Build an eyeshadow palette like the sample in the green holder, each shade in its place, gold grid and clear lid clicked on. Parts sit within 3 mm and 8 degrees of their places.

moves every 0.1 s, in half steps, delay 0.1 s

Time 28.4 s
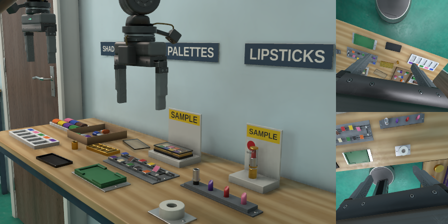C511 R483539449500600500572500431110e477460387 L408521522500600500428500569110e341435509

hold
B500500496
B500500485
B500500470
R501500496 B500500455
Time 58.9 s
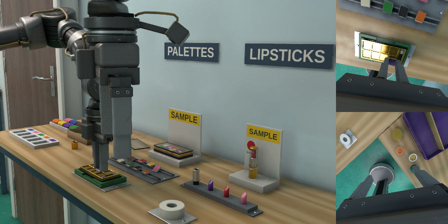C511 R480539375500600500528500404110e444460325 L455588487499600500565500424019e420496532

L499504502
L499510502
L497514501
L500512500
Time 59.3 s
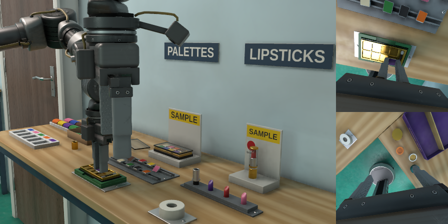C511 R480539375500600500528500404110e444460325 L454589487499600500565500424019e420497532

L500506500501502498500
hold
hold
hold
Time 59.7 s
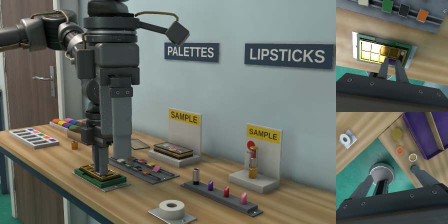C511 R480539375500600500528500404110e444460325 L454590487500600500564500423019e421498532

L500500500500500500511
hold
hold
hold
L499492502
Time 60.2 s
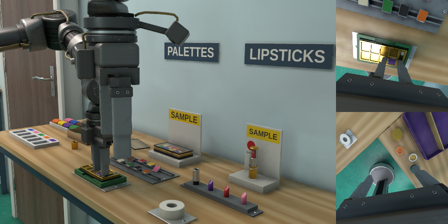C511 R480539375500600500528500404110e444460325 L454590487500600500564500423030e421498532

L501476504501498498500e494474498
L506468519505498493500e488454498
L518470546508498488500e480452510
L527480575511498487500e474470525
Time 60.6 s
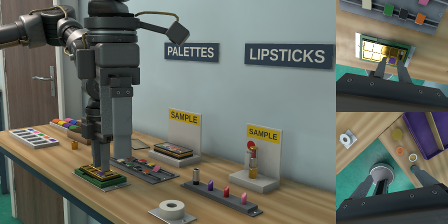C511 R480539375500600500528500404110e444460325 L455587488502600501565500424030e420494532

L535490595511498487500e472488537
L538498604512498485500e471498541
L539500607512498485500e469508546
L537498602512498485500e472514543
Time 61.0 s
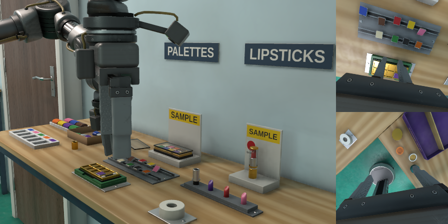C511 R480539375500600500528500404110e444460325 L461584505511599509566499425030e414490538

L535498599512496483500e474512540
L529508582511498487500
L520528553
L510534527
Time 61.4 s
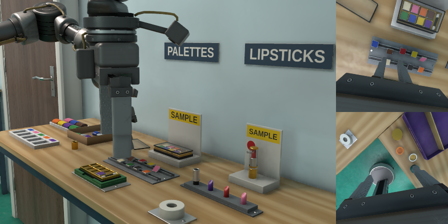C511 R480539375500600500528500404110e444460325 L468584524521597516567498426030e409492546

L503522510501500498500
hold
hold
hold
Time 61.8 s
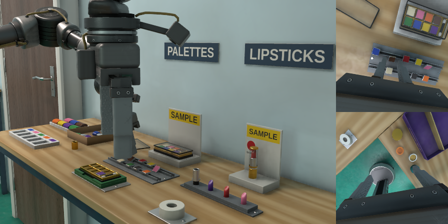C511 R480539375500600500528500404110e444460325 L469589528522596517567498426030e409495547

hold
L501514498
L501526498
L501530498
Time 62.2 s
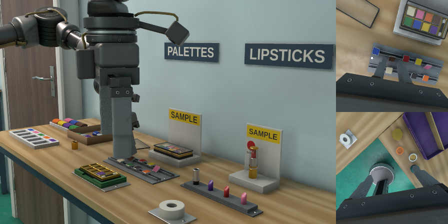C511 R480539375500600500528500404110e444460325 L469589528522596517567498426030e409496547

L500522500
L500512500
hold
hold
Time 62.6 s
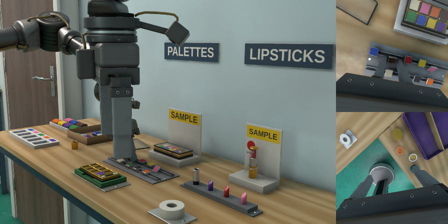C511 R480539375500600500528500404110e444460325 L469594527522596517567498426030e410499547

hold
L498500499500502500487
hold
L499500502500500500500
L500500500500500500496
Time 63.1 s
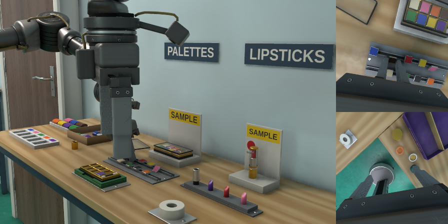C511 R480539375500600500528500404110e444460325 L469594527522596517566498425020e410499547

L500492500499500502500
L501476498499500504500
L498460489495500507500
L490452467490500511500
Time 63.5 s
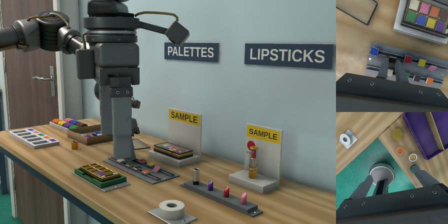C511 R480539375500600500528500404110e444460325 L469592527521596517566498425019e410498547

L484458448486502516500
L479476433481502523500
L477494420480502527500e528494461
L473500406477502530500
